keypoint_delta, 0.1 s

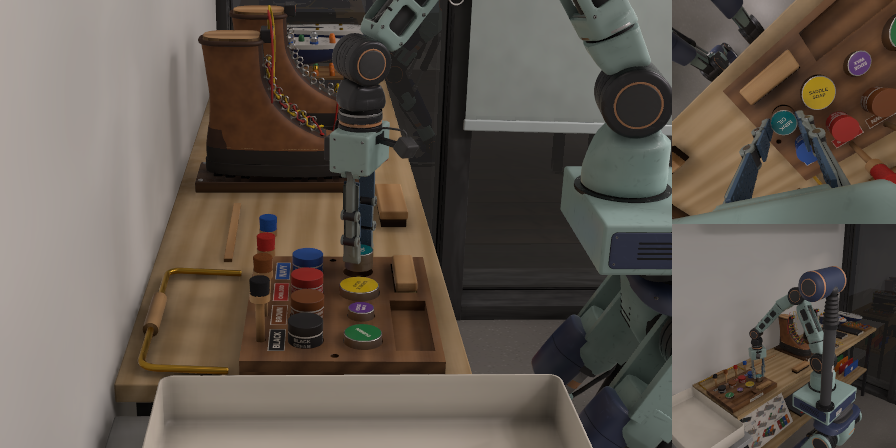R 41 609 1474, 0 100 0, -37 0 -93, 42. Base. Camera 687, 0 37 93, 100 -1 0

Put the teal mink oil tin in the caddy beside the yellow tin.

R500503501497500493503500508 B500500500
